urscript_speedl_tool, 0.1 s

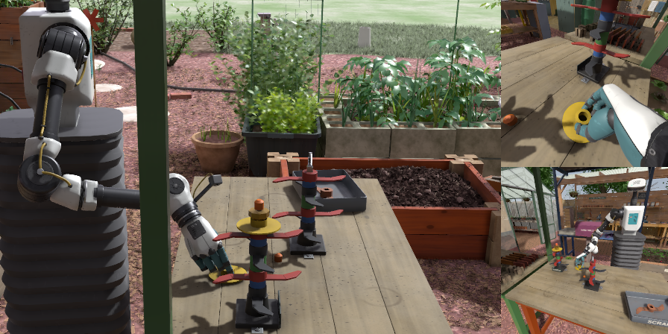R -43 766 1587, 48 87 14, 27 0 -96, 15, tips 15 26 124, 15 67 125, 6 43 72, -10 40 64, -22 40 58. Base. Camera 788, 0 31 95, 100 -1 0

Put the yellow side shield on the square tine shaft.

speedl(in_tool([0.130, -0.029, -0.113, 0.09, 0.03, -0.20]), a=5)
rq_move(255)
set_thumb([-0.004, -0.038, 0.015])
set_index([-0.005, 0.044, 0.012])
set_middle([0.001, 0.000, -0.019])
set_ring([0.000, 0.000, -0.018])
set_little([0.000, 0.000, 0.000])
set_base([0.000, 0.000, 0.00])
